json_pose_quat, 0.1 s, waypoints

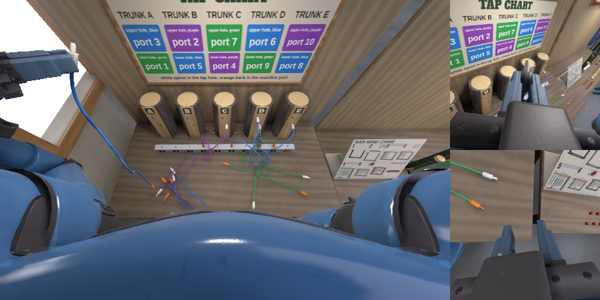R 208 -549 1093, 50 -22 -84, 20 -91 36, 36. L 369 294 1570, 67 -70 -26, -71 -70 6, 14. Base. Head 0 62. Camera 95 0 1738, 47 0 -88, 0 -100 0
{"right": {"position": [0.208, -0.549, 1.093], "rotation": [0.151, 0.948, 0.144, 0.240], "gripper": 0.036}, "left": {"position": [0.369, 0.294, 1.570], "rotation": [0.257, 0.738, -0.290, 0.553], "gripper": 0.014}, "base": [0.000, 0.000, 0.000], "head": [0.000, 1.081]}

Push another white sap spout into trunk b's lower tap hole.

{"right": {"position": [0.208, -0.550, 1.092], "rotation": [0.148, 0.948, 0.147, 0.238]}, "left": {"position": [0.369, 0.294, 1.594], "rotation": [0.239, 0.736, -0.299, 0.558], "gripper": 0.000}, "head": [0.001, 1.072]}
